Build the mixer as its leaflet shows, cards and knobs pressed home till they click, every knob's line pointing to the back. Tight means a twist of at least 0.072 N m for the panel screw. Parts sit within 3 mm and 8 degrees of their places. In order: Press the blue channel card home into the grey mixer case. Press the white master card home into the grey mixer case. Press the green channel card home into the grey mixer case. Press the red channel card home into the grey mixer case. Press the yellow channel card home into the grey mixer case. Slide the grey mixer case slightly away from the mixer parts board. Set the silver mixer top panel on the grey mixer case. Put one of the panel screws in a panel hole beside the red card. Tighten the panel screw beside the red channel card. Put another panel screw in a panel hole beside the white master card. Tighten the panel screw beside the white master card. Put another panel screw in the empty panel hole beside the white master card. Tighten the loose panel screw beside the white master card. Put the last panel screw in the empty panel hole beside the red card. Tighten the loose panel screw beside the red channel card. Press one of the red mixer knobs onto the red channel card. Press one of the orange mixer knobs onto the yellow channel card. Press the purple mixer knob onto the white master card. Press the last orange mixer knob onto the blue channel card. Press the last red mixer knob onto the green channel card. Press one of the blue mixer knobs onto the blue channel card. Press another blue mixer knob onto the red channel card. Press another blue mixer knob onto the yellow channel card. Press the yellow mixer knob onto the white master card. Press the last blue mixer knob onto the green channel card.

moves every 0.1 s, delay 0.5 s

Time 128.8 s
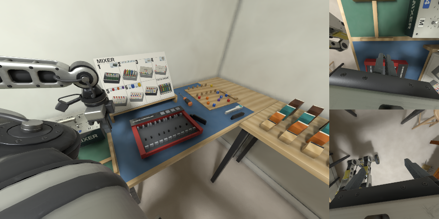C538 R616558207500600500577500436110e597523142 L443584318500600500473500596008e390513279 E540537

B493500504
hold
hold
hold
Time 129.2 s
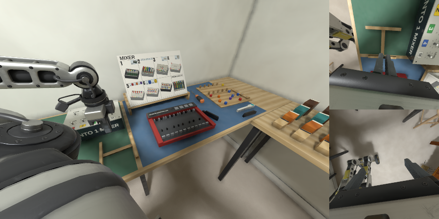C538 R616558207500600500577500436110e597523141 L443584318500600500473500596008e388513277 E540537

R499499500
hold
hold
R500500500 L490500507500495500500
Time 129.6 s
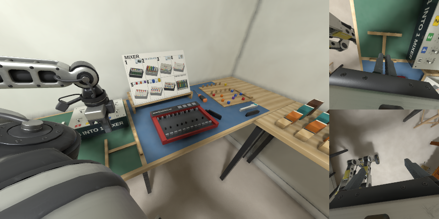C538 R616558207500600500577500436110e595522140 L443584318500600500473500596008e387513275 E540537

L479500515500490500500
L465500525500483500500
L455500532500478500500e499498493
L449500536500475500500e500501499
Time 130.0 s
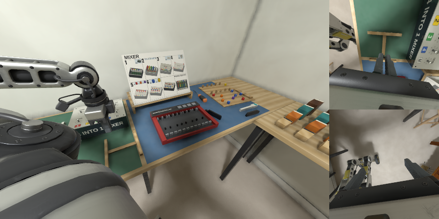C538 R616558207500600500577500436110e596522140 L443584318500600500473500596008e387513276 E540537

L447500538500475501500e500502505
L447500538500474501500e501503511
L447500538501474501500e502505516
L447501539501474501500e503507521
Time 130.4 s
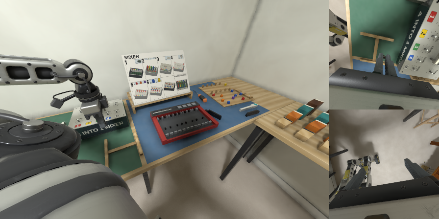C538 R616558207500600500577500436110e596522140 L432584326500600500456501590008e387512273 E540537

L447501539500474501500e504510526
L447500539500474501500e506513531
L447500538501474501500e508517534
L452502535501476501500
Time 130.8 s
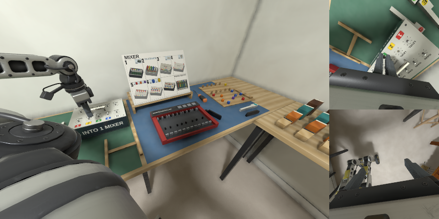C538 R616558207500600500577500436110e596522140 L407584344501600500423501563008e387513277 E540537

L460505530500480500500
L475512520500487500500
L489517509500494501500
L497512503
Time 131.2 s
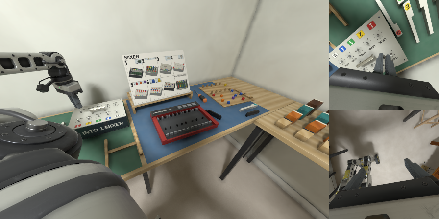C538 R616558207500600500577500436110e596522140 L384584360500600500405500530008e389519289 E540537

hold
hold
hold
hold
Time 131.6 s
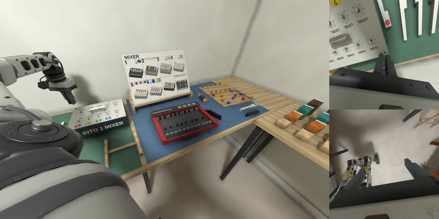C538 R616558207500600500577500436110e596522140 L372588369500600500400500509008e394526301 E540537

L501507500
L501514500
L500514500
L500510500500504500500
L500506501500524500500
